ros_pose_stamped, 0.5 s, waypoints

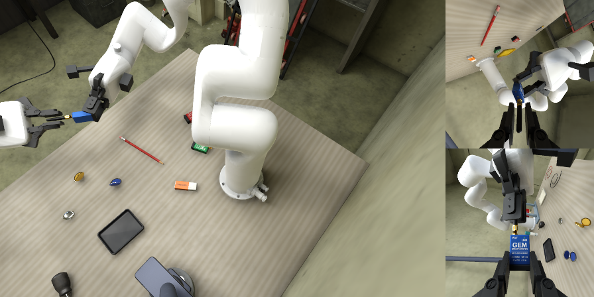R 417 -171 188, -46 89 -5, 20 5 -98, 29. L 450 -80 207, -53 -83 -14, 70 -53 47, 16. Camera -101 -55 757, 31 -37 -88, -76 -65 0
right_pose: {position: {x: 0.4168, y: -0.1711, z: 0.1883}, orientation: {x: -0.684, y: -0.241, z: 0.093, w: 0.682}}
right_gripper: {position: 0.0289}
left_pose: {position: {x: 0.4501, y: -0.0800, z: 0.2074}, orientation: {x: 0.732, y: 0.189, z: -0.478, w: 0.446}}
left_gripper: {position: 0.0163}

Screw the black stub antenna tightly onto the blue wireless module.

right_pose: {position: {x: 0.4169, y: -0.1710, z: 0.1883}, orientation: {x: -0.684, y: -0.241, z: 0.093, w: 0.682}}
right_gripper: {position: 0.0000}
left_pose: {position: {x: 0.4495, y: -0.0803, z: 0.2073}, orientation: {x: 0.503, y: 0.565, z: -0.646, w: 0.105}}
